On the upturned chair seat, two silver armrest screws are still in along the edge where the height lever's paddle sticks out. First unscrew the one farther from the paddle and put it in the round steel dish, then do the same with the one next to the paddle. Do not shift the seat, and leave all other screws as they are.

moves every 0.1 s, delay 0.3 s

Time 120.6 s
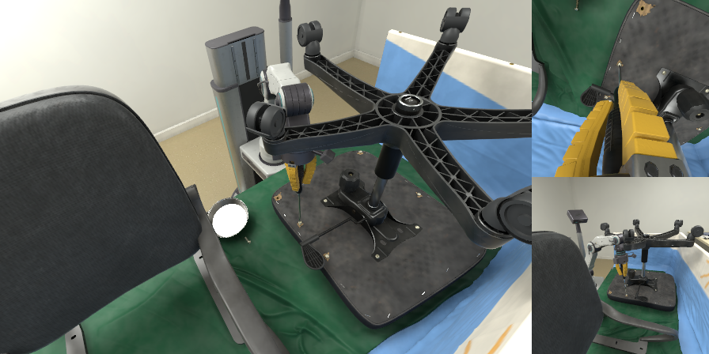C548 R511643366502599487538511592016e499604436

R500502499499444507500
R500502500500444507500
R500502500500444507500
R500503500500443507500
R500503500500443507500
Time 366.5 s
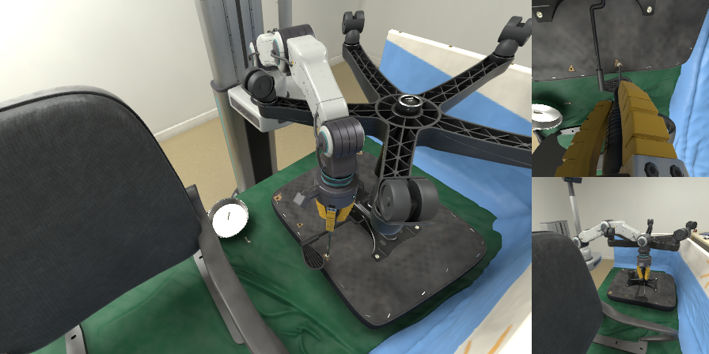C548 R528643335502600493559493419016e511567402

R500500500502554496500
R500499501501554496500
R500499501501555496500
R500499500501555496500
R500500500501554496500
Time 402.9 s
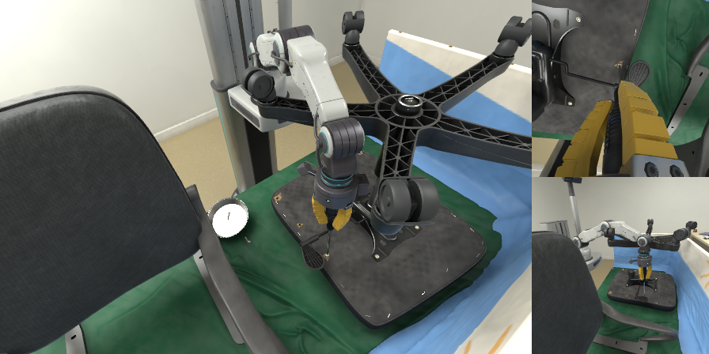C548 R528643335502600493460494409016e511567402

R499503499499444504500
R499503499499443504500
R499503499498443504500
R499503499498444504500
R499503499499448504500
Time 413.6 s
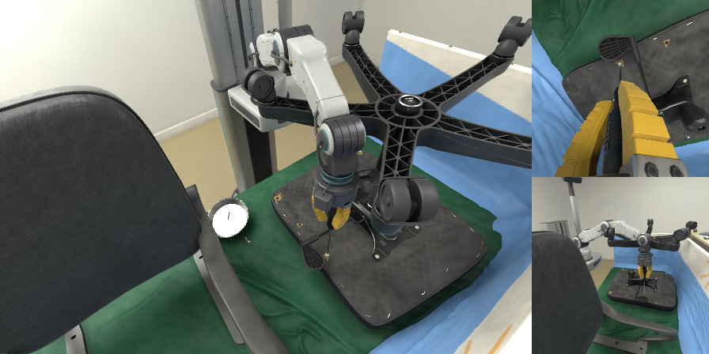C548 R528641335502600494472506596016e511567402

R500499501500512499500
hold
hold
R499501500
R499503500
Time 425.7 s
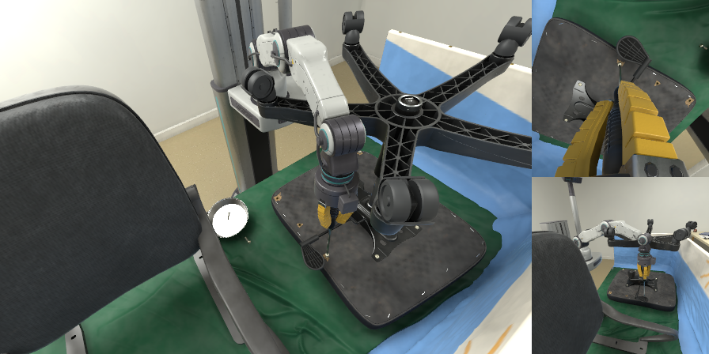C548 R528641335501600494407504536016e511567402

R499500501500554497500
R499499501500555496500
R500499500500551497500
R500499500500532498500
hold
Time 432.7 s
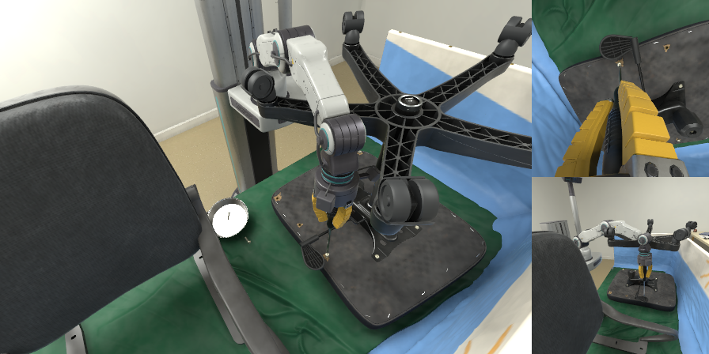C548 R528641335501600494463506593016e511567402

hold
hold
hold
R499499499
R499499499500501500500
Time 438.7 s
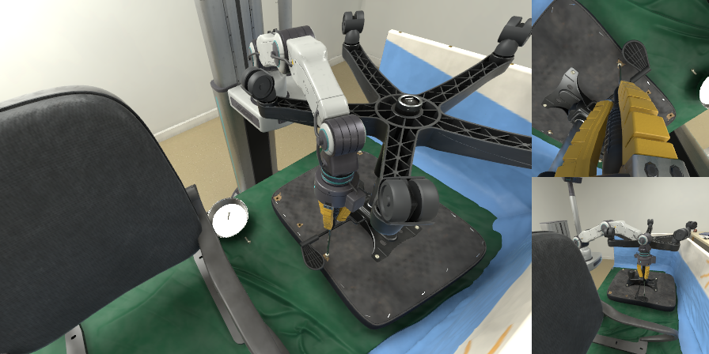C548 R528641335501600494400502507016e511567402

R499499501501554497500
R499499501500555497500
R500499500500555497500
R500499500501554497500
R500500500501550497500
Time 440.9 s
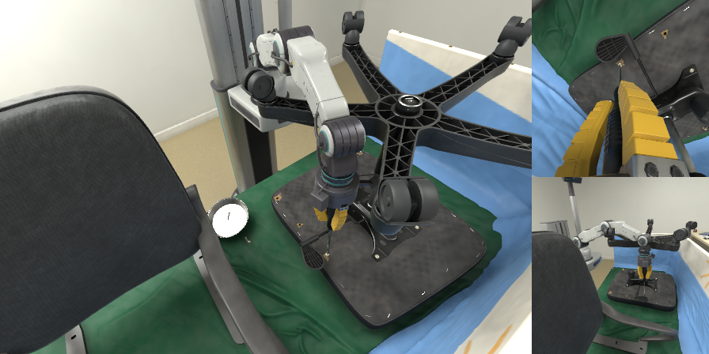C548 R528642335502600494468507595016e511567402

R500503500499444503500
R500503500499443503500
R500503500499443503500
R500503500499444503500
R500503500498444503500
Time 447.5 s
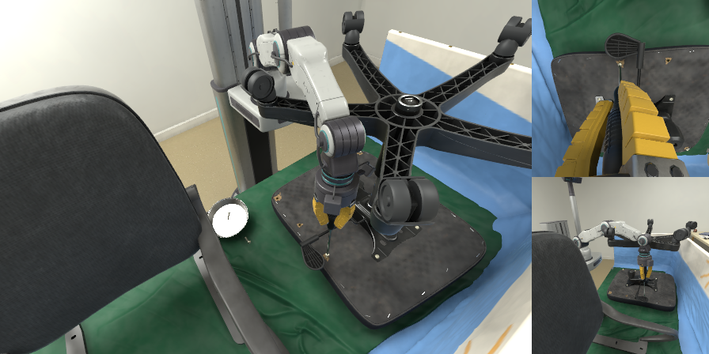C548 R528642335502600494425505566016e511568402

R500503500499443504500
R500503500499443504500
R500503500498443504500
R500503500498444504500
R500503499498444504500
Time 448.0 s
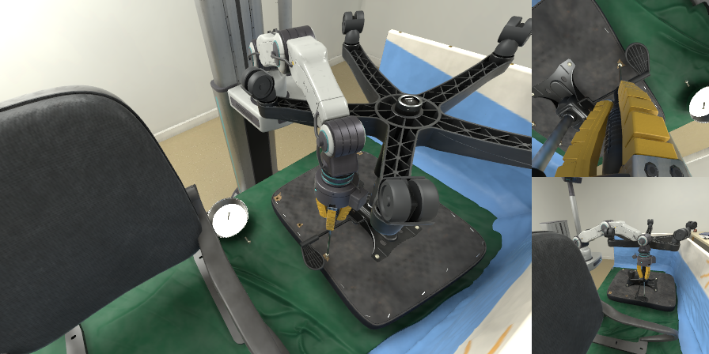C548 R528642335502600494405499469016e511567402

R500503499498443504500
R500503499498443504500
R501503499498444504500
R501503499498444504500
R501503499498443504500
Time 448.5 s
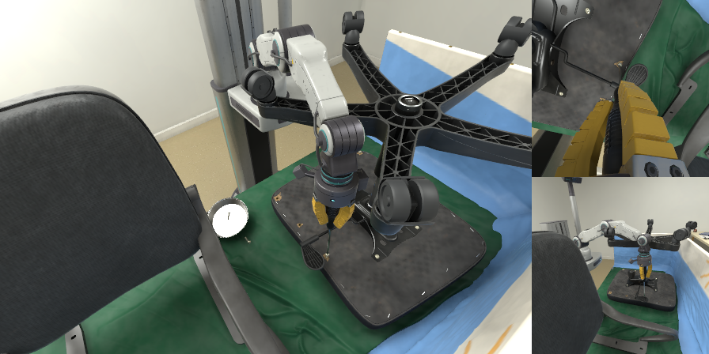C548 R528642335502600493479494402016e511567402

R501503499498443504500
R501503499498443504500
R501503499498444504500
R501503499498447504500
R501504500499466502500
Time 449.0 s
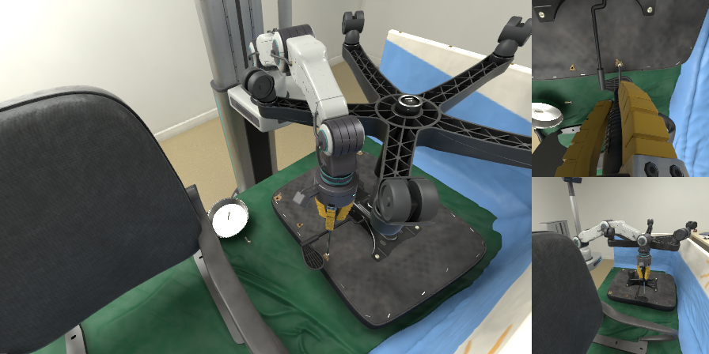C548 R528642335502600493574494433016e511567402

hold
hold
hold
R501499500500505500500
R501495500500513499500
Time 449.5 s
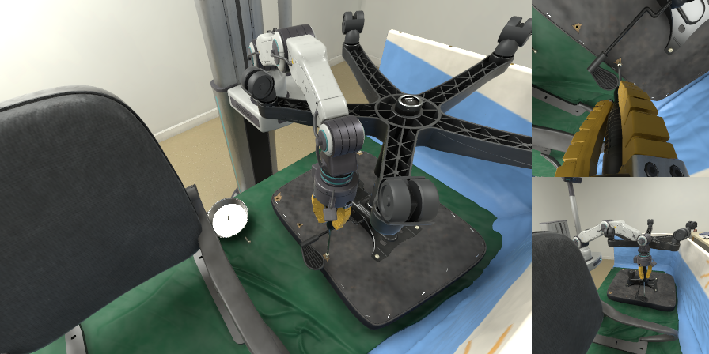C548 R528642335502600493600498497016e511567402

R501494500500529498500
R500496500500545496500
R499499501501553496500
R499499501501554496500
R500499500501554496500
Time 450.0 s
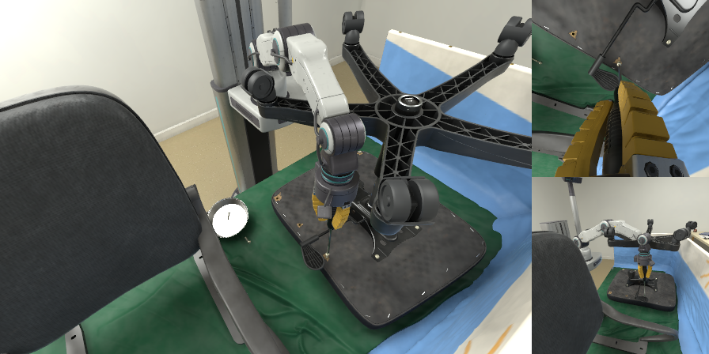C548 R528640335502600493597496475016e511566403

R500499500501554496500
R500500500502554496500
R499500500502554496500
R499500501502554496500
R500499501501555496500
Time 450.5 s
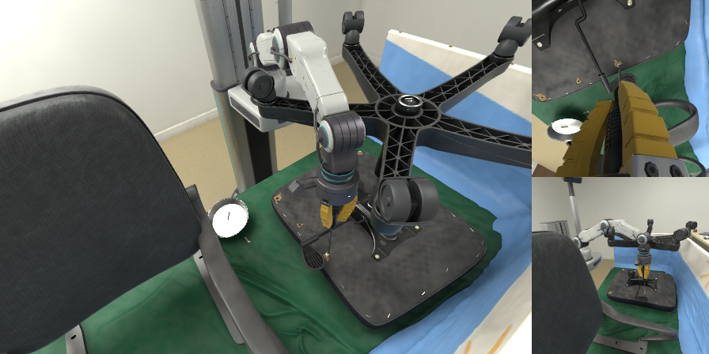C548 R528640335502600492530492405016e511565403

R500499500501555496500
R500499500502554496500
R499500501502554496500
R500500500501554496500
R500499500501554497500
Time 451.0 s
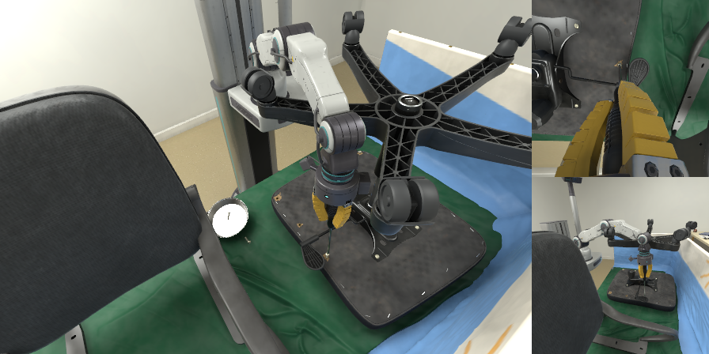C548 R528640335502600493434496425016e511566403

R500499500501554497500
R499500501501554497500
R499500501501555497500
R500499500501555497500
R500499500501554497500
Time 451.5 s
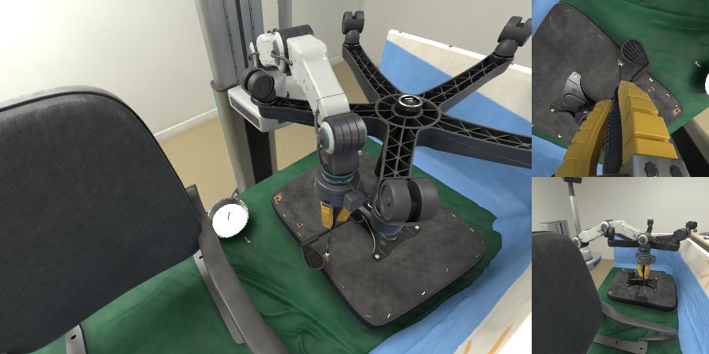C548 R528640335502600494400502506016e511567402

R500499501501554497500
R500499501500554497500
R500499500500554497500
R499500500501551497500
R499500500500532498500
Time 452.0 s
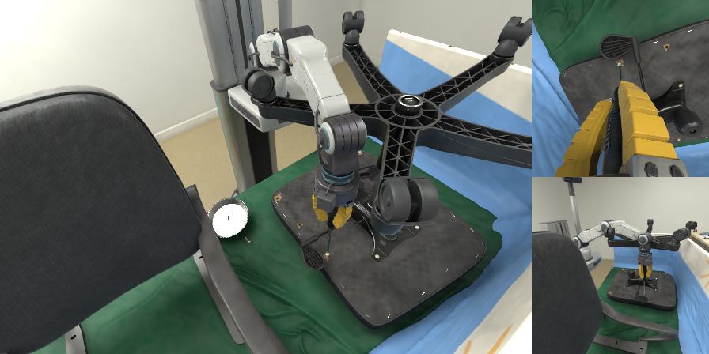C548 R528640335501600494463506593016e511567402

R499500500500512499500
R500499501
hold
R500499500
hold
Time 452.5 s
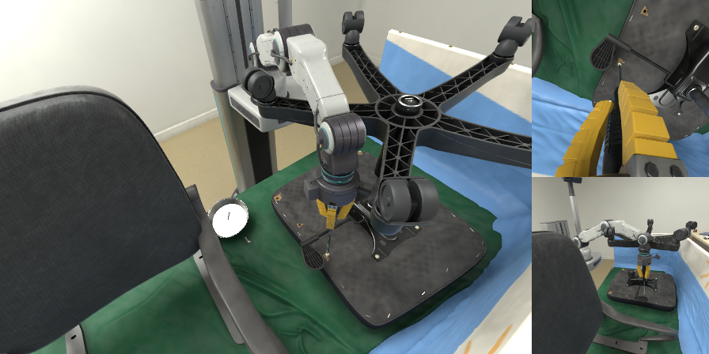C548 R528640335502600494531506595016e511567402

hold
R499501500
R499502500
R499504500
R500506500500496500500
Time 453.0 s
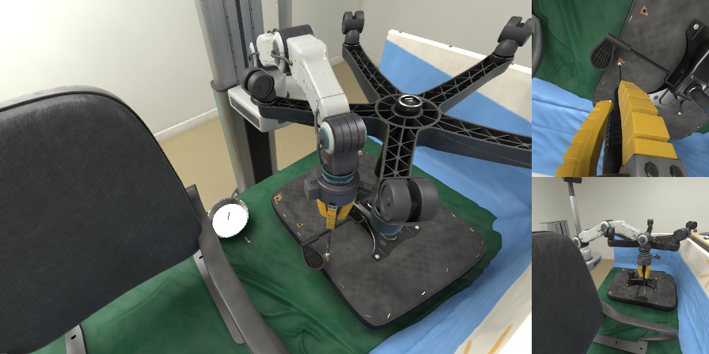C548 R528640335502600494531505595016e511567402

R500504500500477501500
R499503500499456503500
R499503500499446503500
R499503500499444503500
R499503500499444504500
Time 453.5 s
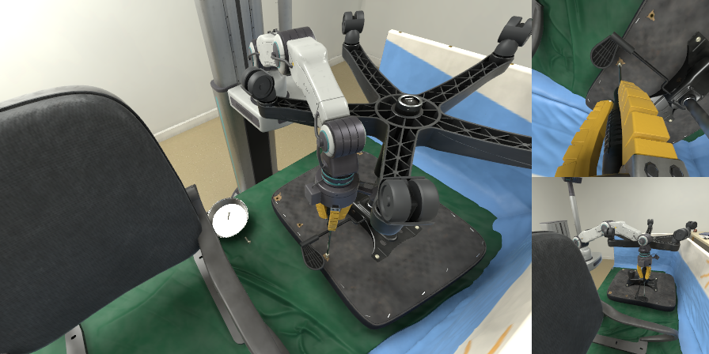C548 R528642335502600494509506599016e511568402

R499503500499444504500
R499503500499444504500
R499503500499443504500
R499503500499443504500
R499503499499444504500
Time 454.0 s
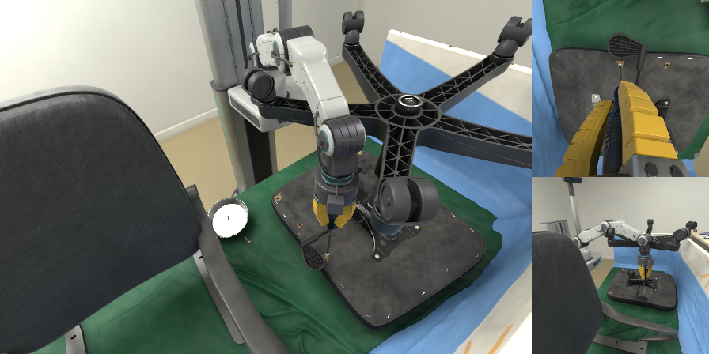C548 R528642335502600494419505558016e511567402

R499503499499444504500
R499503499499443504500
R499503500498443503500
R499503500498443503500
R500503499498444504500
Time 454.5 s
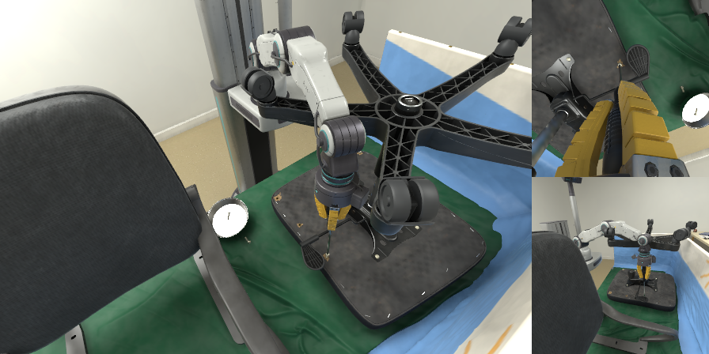C548 R528642335502600494409499460016e511568402

R500503499498444504500
R500503499498443504500
R500503499498443504500
R500503498498443504500
R500503499498444504500
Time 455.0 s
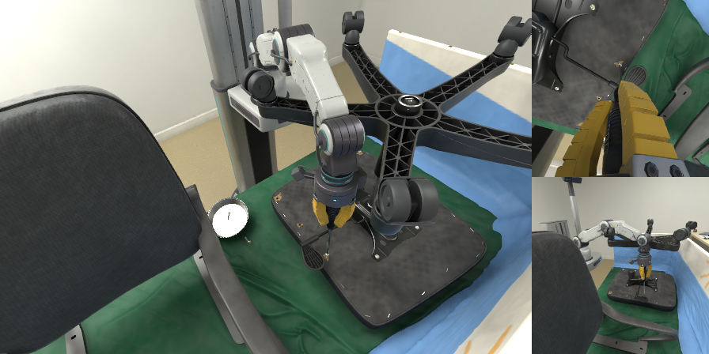C548 R528642335502600493489493401016e511567402

R500503499498444504500
R500503499498443504500
R500503499498443504500
R500503499499447504500
R500503499499467502500
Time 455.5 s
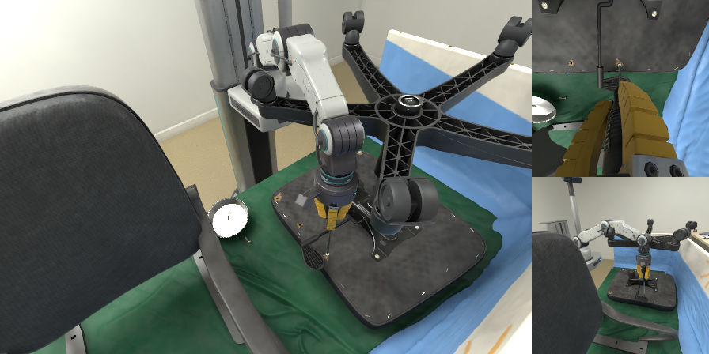C548 R528642335502600493580494441016e511567402

R500503499499487501500
hold
hold
R500499500500505499500
R500494500500514499500
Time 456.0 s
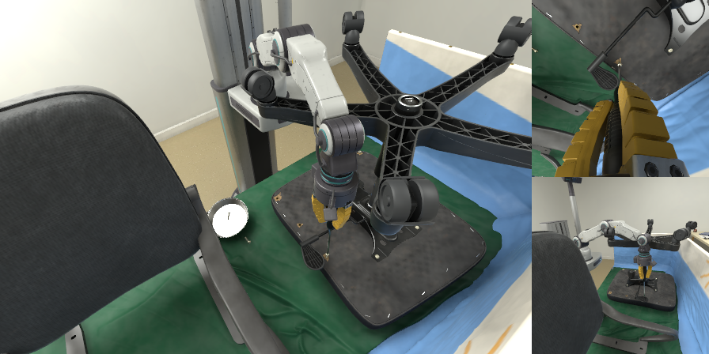C548 R528642335502600493600498498016e511567402

R500494500500530498500
R500496500500546497500
R500499501501553496500
R500499500501554496500
R500500500501554496500
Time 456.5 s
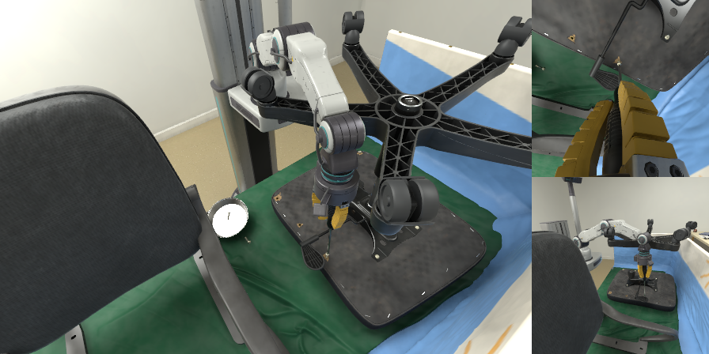C548 R528640335502600493594496466016e511566403

R499500500501554496500
R499500501502554496500
R499499501502554496500
R500500500502554496500
R500499500501554496500
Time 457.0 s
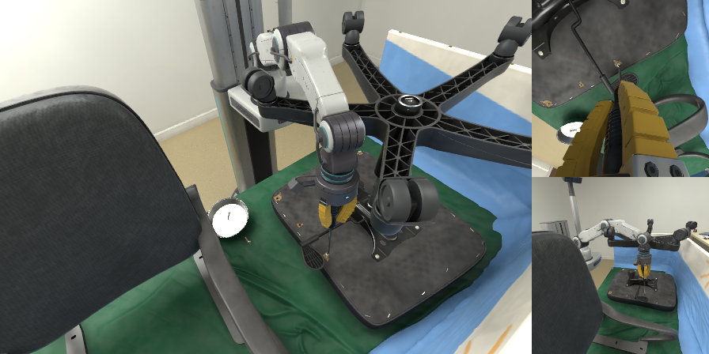C548 R528640335502600492520492402016e511565403

R500499500501554496500
R500499500501554496500
R500500501502554496500
R500499500502555496500
R500499500501555497500
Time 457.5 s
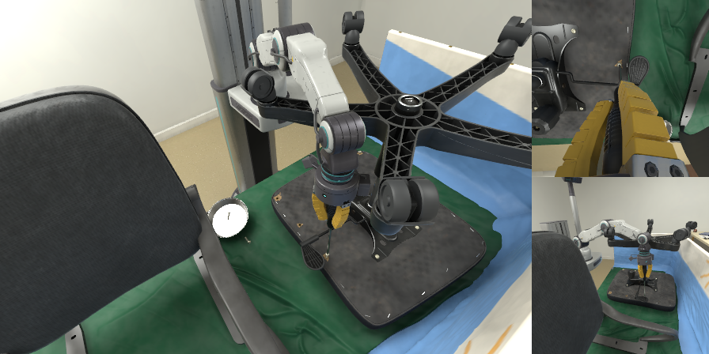C548 R528640335502600493427496432016e511566403

R499500501501554497500
R499500501501554497500
R499499500501554497500
R500499500501554497500
R500499500501555497500
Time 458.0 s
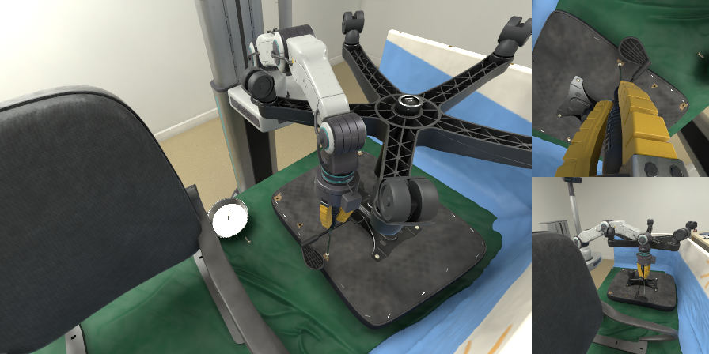C548 R528640335501600494404503527016e511567402

R500500501501555497500
R500500501500554497500
R500499500500554497500
R499499500500551497500
R499500500500532498500
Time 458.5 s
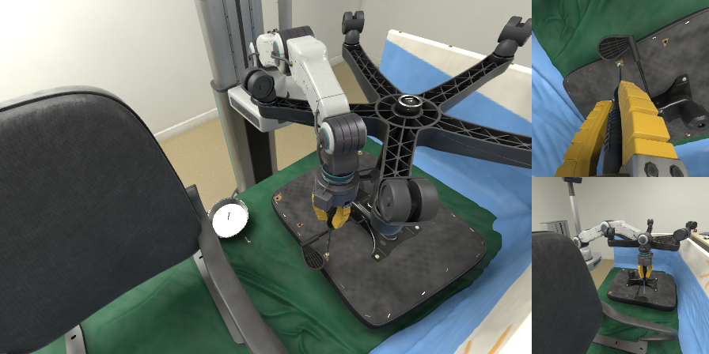C548 R528640335501600494473506596016e511567402

hold
hold
R500499501500500500500
hold
hold
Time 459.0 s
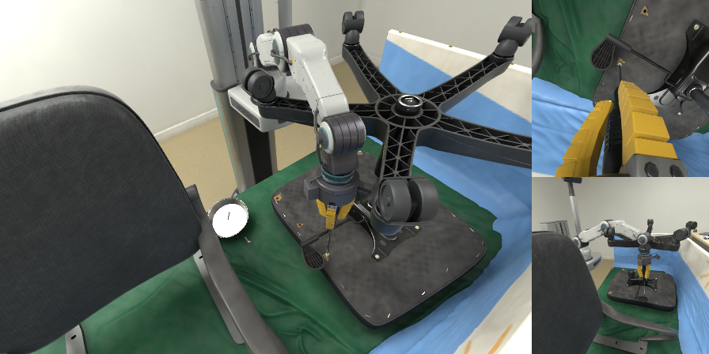C548 R528640335502600493531506595016e511567402

R500500500
R500502500
R500504500
R500505500500496500500
R500504500500477501500
R500502501499457503500
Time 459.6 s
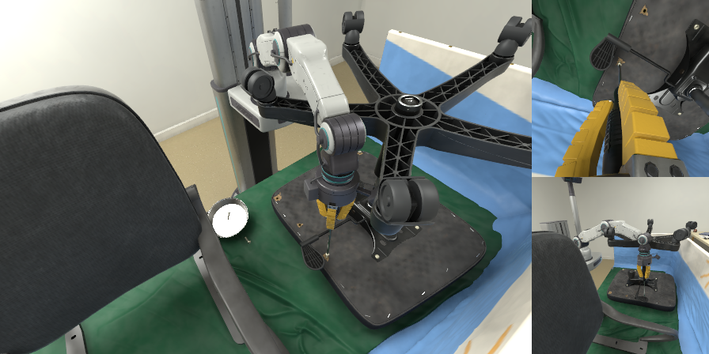C548 R528641335502600494531506595016e511567402

R499502501499447503500
R500502500499444504500
R500502500500443504500
R499502500499443504500
R499502501499443503500
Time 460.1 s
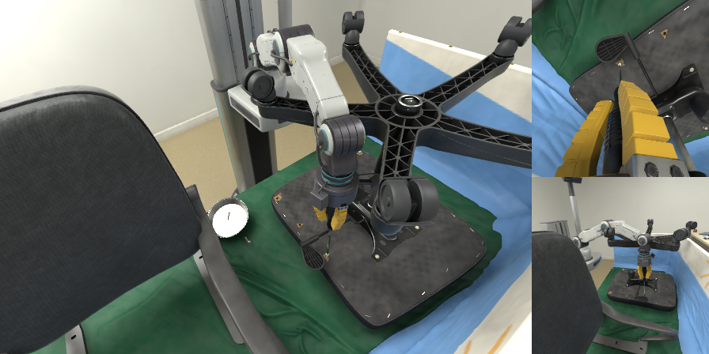C548 R528642335502600493469507595016e511567402

R499502500499444503500
R499502500499444504500
R499502500499443504500
R500502500499443504500
R500502500499444504500
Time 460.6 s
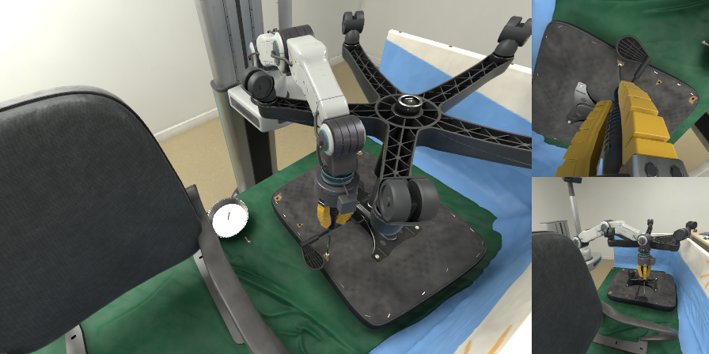C548 R528641335502600494402503521016e511567402

R500502500498444504500
R500502500498443504500
R500502499498443504500
R500502499498443504500
R500502499498443504500
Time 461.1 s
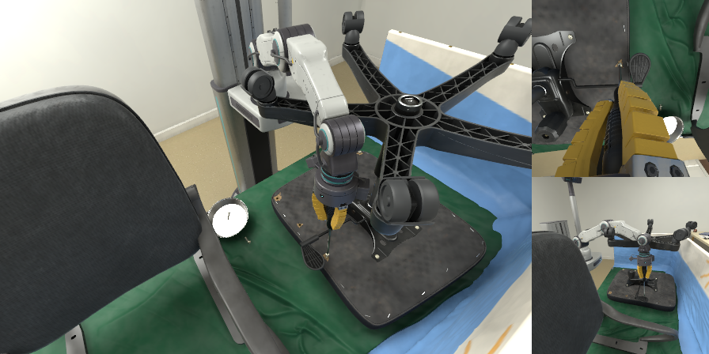C548 R528641335502600493433496426016e511567402

R500503499498444504500
R500503499498444504500
R500503499498443504500
R500503499498443504500
R501503499498444504500
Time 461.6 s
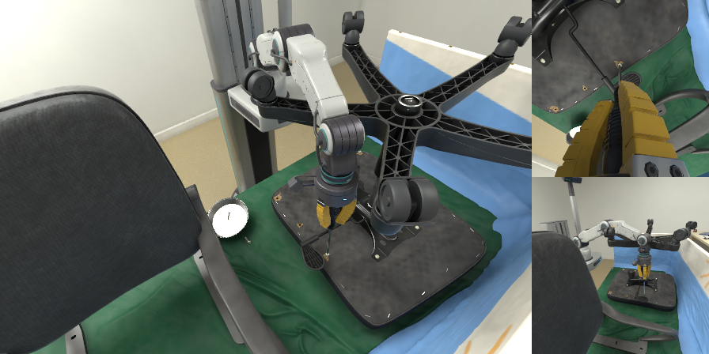C548 R528641335502600493530493405016e511567402

R501503499498444504500
R501503500498447504500
R501503500499466502500
hold
R501503499500497500500
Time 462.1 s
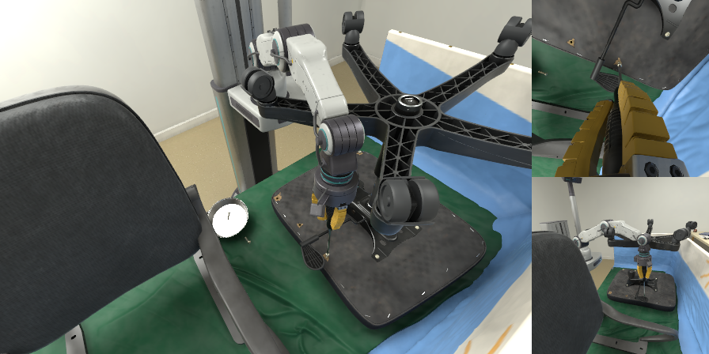C548 R528641335502600493597497478016e511567402

hold
hold
R500498500499505499500
R500494501500514499500
R500493500500530498500
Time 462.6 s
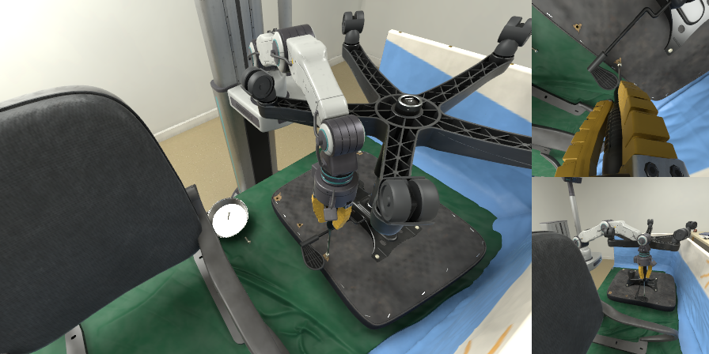C548 R528641335502600493600498497016e511567402

R500497500501545496500
R500499501501552496500
R500500501501554496500
R500499500501554496500
R499499500501554496500
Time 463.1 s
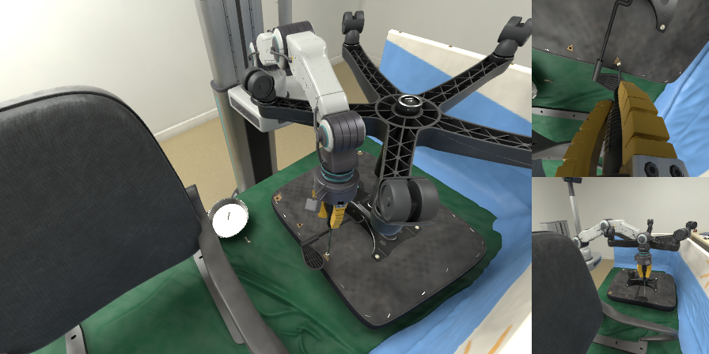C548 R528640335502600492585494448016e511565403

R499500500502554496500
R499500501502555496500
R500500501502555496500
R500499500501554496500
R500499500501554496500
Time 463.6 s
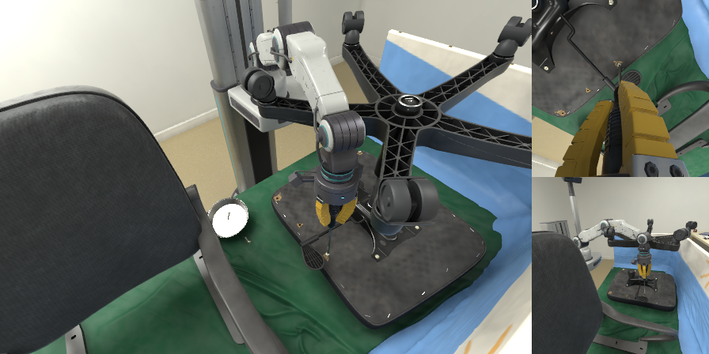C548 R528640335502600493500493400016e511565403

R500499500501554496500
R500499501502554496500
R500500501502554497500
R500500500501554497500
R499500500501555497500
